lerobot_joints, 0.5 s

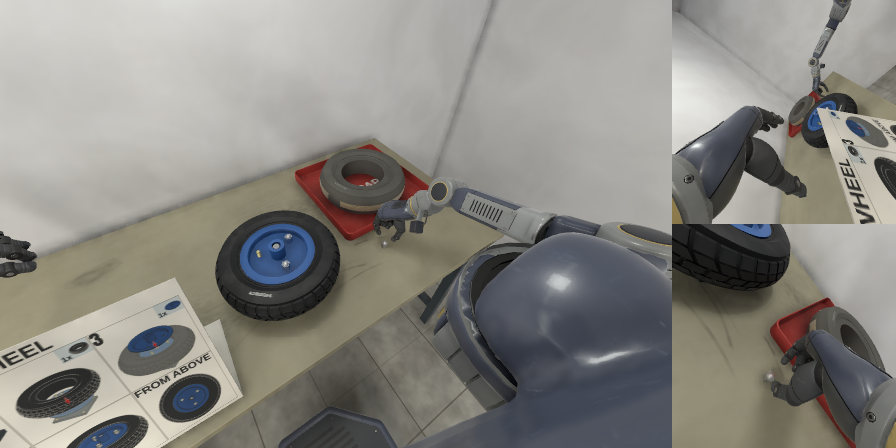R joints 91 76 -106 85 102 -42 -42, 444 -431 856, 0 0 -100, 90 43 0, 18, tips 14 24 124, 15 71 126, 6 43 74, -10 41 66, -21 39 59. L joints 58 64 -38 81 113 -100 -65, 474 255 1142, 25 -45 -86, -1 88 -47, 96, tips 15 12 123, 21 -105 125, 4 -106 125, -13 -107 122, -29 -105 102. Torso joints 595. Base. Camera 100 -42 1455, 57 -35 -74, -53 -85 0
{"right_j1.pos": 90.9, "right_j2.pos": 75.8, "right_j3.pos": -106.2, "right_j4.pos": 84.7, "right_j5.pos": 101.8, "right_j6.pos": -41.9, "right_j7.pos": -42.2, "right_grip.pos": 19, "right_thumb_x.pos": 14.4, "right_thumb_y.pos": 23.9, "right_thumb_z.pos": 124.1, "right_index_x.pos": 14.9, "right_index_y.pos": 70.6, "right_index_z.pos": 125.5, "right_middle_x.pos": 6.1, "right_middle_y.pos": 43.0, "right_middle_z.pos": 74.3, "right_ring_x.pos": -9.6, "right_ring_y.pos": 40.6, "right_ring_z.pos": 65.7, "right_little_x.pos": -21.0, "right_little_y.pos": 39.2, "right_little_z.pos": 59.2, "left_j1.pos": 58.1, "left_j2.pos": 64.1, "left_j3.pos": -38.1, "left_j4.pos": 80.9, "left_j5.pos": 113.0, "left_j6.pos": -99.7, "left_j7.pos": -65.0, "left_grip.pos": 100, "left_thumb_x.pos": 14.6, "left_thumb_y.pos": 12.2, "left_thumb_z.pos": 122.9, "left_index_x.pos": 21.1, "left_index_y.pos": -104.6, "left_index_z.pos": 124.6, "left_middle_x.pos": 4.4, "left_middle_y.pos": -106.0, "left_middle_z.pos": 125.0, "left_ring_x.pos": -12.8, "left_ring_y.pos": -107.0, "left_ring_z.pos": 121.6, "left_little_x.pos": -28.6, "left_little_y.pos": -104.6, "left_little_z.pos": 102.0, "t1.pos": 595.0, "forward.pos": 0.0, "left.pos": 0.0, "turn_left.pos": 0.0}

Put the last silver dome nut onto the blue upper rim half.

{"right_j1.pos": 90.3, "right_j2.pos": 70.6, "right_j3.pos": -107.1, "right_j4.pos": 80.3, "right_j5.pos": 100.9, "right_j6.pos": -41.3, "right_j7.pos": -47.7, "right_grip.pos": 19, "right_thumb_x.pos": 14.5, "right_thumb_y.pos": 23.8, "right_thumb_z.pos": 124.1, "right_index_x.pos": 14.7, "right_index_y.pos": 70.2, "right_index_z.pos": 125.5, "right_middle_x.pos": 6.0, "right_middle_y.pos": 43.2, "right_middle_z.pos": 74.7, "right_ring_x.pos": -9.7, "right_ring_y.pos": 40.6, "right_ring_z.pos": 65.8, "right_little_x.pos": -20.8, "right_little_y.pos": 39.2, "right_little_z.pos": 59.3, "left_j1.pos": 58.1, "left_j2.pos": 64.1, "left_j3.pos": -38.1, "left_j4.pos": 80.9, "left_j5.pos": 113.0, "left_j6.pos": -99.8, "left_j7.pos": -65.0, "left_grip.pos": 100, "left_thumb_x.pos": 14.7, "left_thumb_y.pos": 11.7, "left_thumb_z.pos": 123.2, "left_index_x.pos": 21.1, "left_index_y.pos": -105.8, "left_index_z.pos": 124.5, "left_middle_x.pos": 4.4, "left_middle_y.pos": -106.0, "left_middle_z.pos": 124.9, "left_ring_x.pos": -12.7, "left_ring_y.pos": -106.4, "left_ring_z.pos": 121.5, "left_little_x.pos": -28.6, "left_little_y.pos": -105.3, "left_little_z.pos": 101.8, "t1.pos": 595.0, "forward.pos": 0.0, "left.pos": 0.0, "turn_left.pos": 0.0}
